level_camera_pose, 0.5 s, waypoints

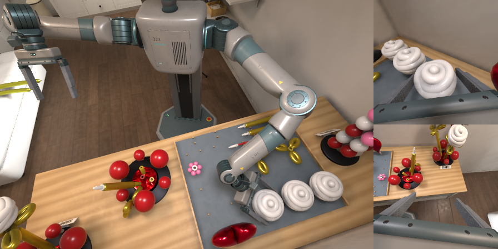R -531 486 446, 1 87 -50, -100 0 -2, 128. L 294 812 88, 71 58 -40, -49 0 -87, 128. Base. Camera 882, -5 85 52, 100 6 0
R367621362501587450400500498128 L574703272571558460451500413128 B500500500

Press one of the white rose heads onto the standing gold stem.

L574704272571558460451500413111
